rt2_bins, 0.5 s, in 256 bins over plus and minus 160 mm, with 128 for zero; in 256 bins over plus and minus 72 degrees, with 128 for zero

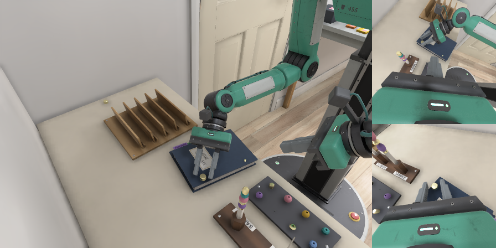R 553 -146 50, 69 44 -58, 54 -84 0, 32. L 460 11 220, 14 -73 -67, -98 -18 0, 0. Base. Camera 851 152 617, -46 -58 -67, -77 64 -2

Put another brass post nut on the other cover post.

0 125 78 162 128 128 115 181 128 128 128 128 128 128 254 128 128 128
